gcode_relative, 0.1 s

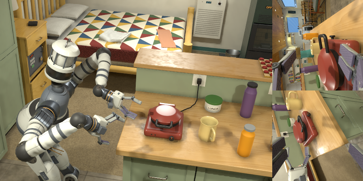R 436 -294 1097, 57 59 -57, -40 -41 -82, 120. L 498 -44 1070, 94 -21 -26, -25 5 -97, 88. Camera 703 -1593 2079, -12 86 -50, 99 16 5

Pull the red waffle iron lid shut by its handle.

T2 G91 G1 X-6.9 Y11.4 Z11.0 A0.9 B2.7 C-2.7 S119.8
